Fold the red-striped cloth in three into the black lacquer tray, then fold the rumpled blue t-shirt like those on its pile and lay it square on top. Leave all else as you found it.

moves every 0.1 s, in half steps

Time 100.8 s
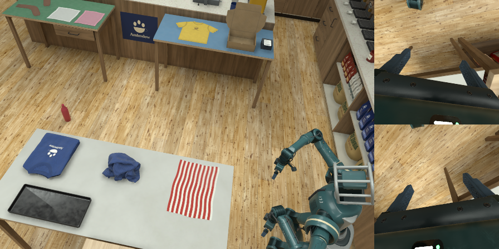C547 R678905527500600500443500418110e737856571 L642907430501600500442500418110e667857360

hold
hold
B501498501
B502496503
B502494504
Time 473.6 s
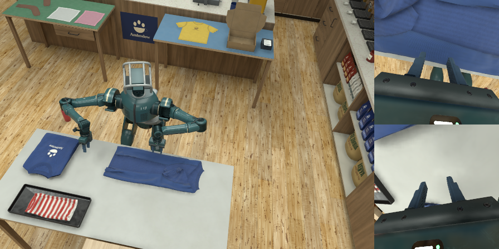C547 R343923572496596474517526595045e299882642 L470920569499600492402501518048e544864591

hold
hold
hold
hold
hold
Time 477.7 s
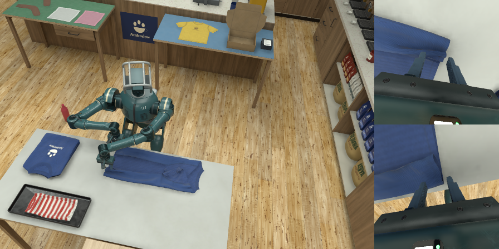C547 R395931588500600500402500519045e322884603 L386931539500600500402500518048e454871571

hold
R500504500500500496500 L498506498498500498500
R502512500500500494500 L494512496498500496500
R502518502499500492500 L490520493498502494500
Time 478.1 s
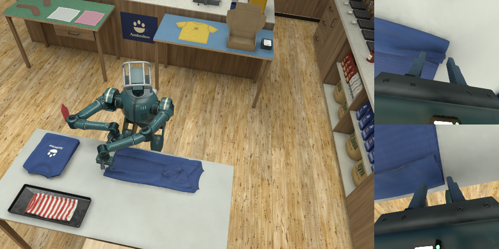C547 R396933588503600500402503519045e321886604 L385933538502600500402502518048e452872571

R502522502499498490500 L491526489499502492500
R502526502499498492500 L493528491499500490500
R502526502498500494500 L494526494
R500522502 L496524496498500498500
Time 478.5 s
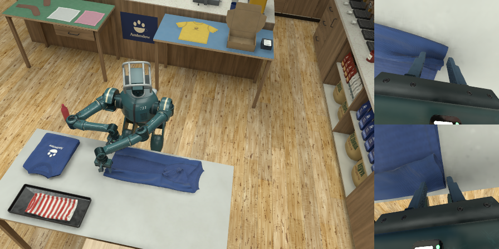C547 R396937589508600499402508518045e319890607 L384938537508600499402508519048e445876575

R500520502 L500522496
R500520502 L500522498
R500520500 L500522498
R500518500 L500520500
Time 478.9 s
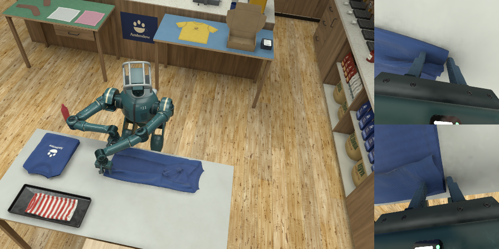C547 R396942589508600499402509518045e318892607 L384943536508600498402508519048e444879575

R500516500 L500516500
R500512500 L500512500
R500508500 L498508500
L500506498
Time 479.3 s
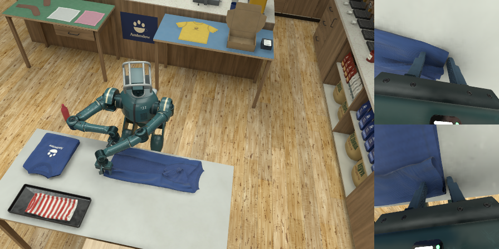C547 R396944589508600498402509518044e318893608 L384945536508600498402508519048e443881576

hold
hold
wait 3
R502506500500500498496 L500506498500500498495
L502506498
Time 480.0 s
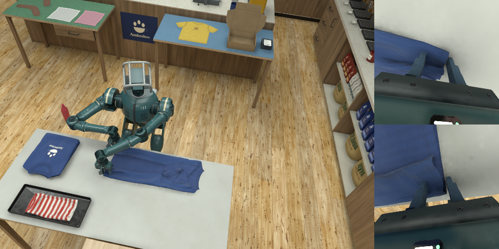C547 R396944589508600498402508518042e318893608 L384945536508600498402508519046e443881576

R506506498500500496496 L504506498498500498494
R506506498500500496500 L506506498498500496500
R508506499500500494495 L506506498500500496495
L506506498500500496500
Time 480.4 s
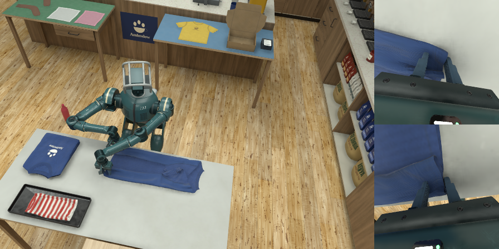C547 R396944589510599498402510519035e318893608 L384945536510599498402510519036e442881576

R508506499498498494496 L508506499500500496496
R510506499 L508506499
R508506499500500494496 L508506499500500496496
R510506497500500494500 L508506497
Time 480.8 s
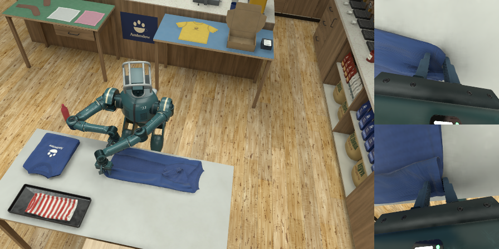C547 R397944589512599498402512518028e318894608 L385945536512599498403512519029e442881577

R508506499500500494495 L508506499498500496495
R510506497498500494500 L508506497498500494500
R508506499498500496496 L508506497500500496496
R508506499500498494500 L508506497500498496500
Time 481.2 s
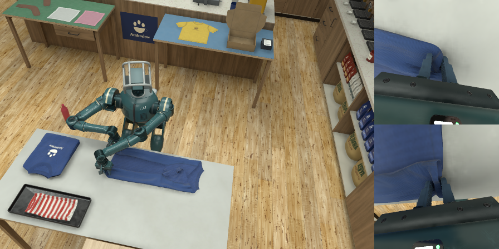C547 R398944589514599497403515518021e318894609 L386945536514599497403514519021e441881577

R508506499500498494496 L508506499500498496496
L506506498498500496500
R506506498500500496495 L506506498498500496495
R508506499500500496500 L506506498500500496500
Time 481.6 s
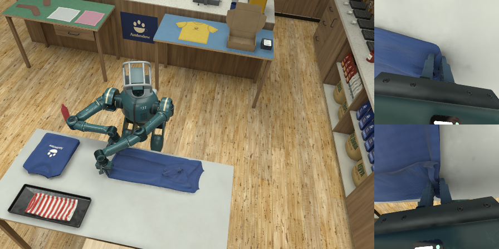C547 R399944589517599497403517518014e317895609 L387945536517599496403517518014e441881577

R506504498500500496495 L504506498500500498496
R506504498498500496500 L504506498500500498500
R504504498500500496496 L504506498500500498496
R504504500 L504506500500500496500
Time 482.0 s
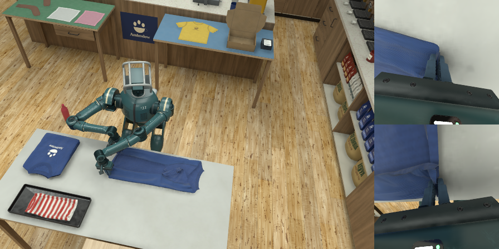C547 R400944588519598497404520518008e317895610 L388945535518598496403519518006e441881578

R504504500500500498500e498496500 L502506500
R504504500 L504506500500500498500
R502504500500500498500
R502504500 L502506498500500498490
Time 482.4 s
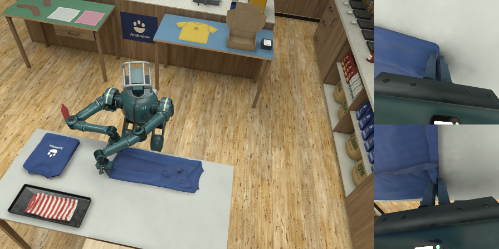C547 R400944588521598496404521518008e317895610 L388945536520598496404520518005e440881578

hold
hold
hold
hold
R504498500 L502500500500500502500
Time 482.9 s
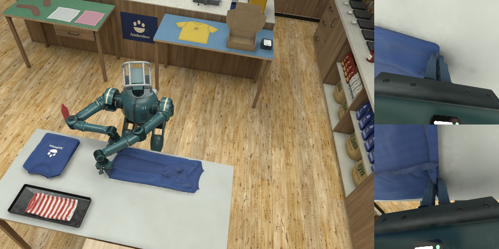C547 R400944588521598496404521518008e316895610 L388945535521598496404521518005e439881578

R506492500 L506494498
R508482499502500502500 L508484497
R510474497 L510474499500500502500
R514468497500500502500 L514468497500500504500
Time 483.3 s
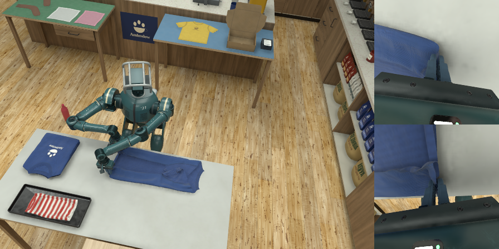C547 R402940588520598497404520518007e318893608 L390942535519598496404520518005e444878576

R516466497500500504500 L514466497
R514466497 L514466499502500502500
R512470497 L512470499
R508478499500500502500 L510476497
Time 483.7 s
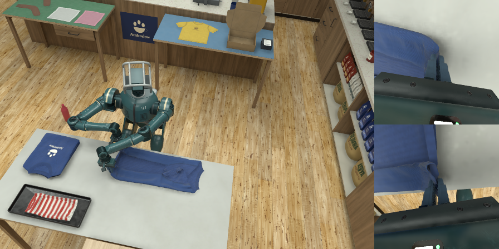C547 R405933587518598497403518518007e322889604 L393934534517598496403518518005e449873573

R506486500 L506486498500500502500
L502492500
hold
hold
R500500500
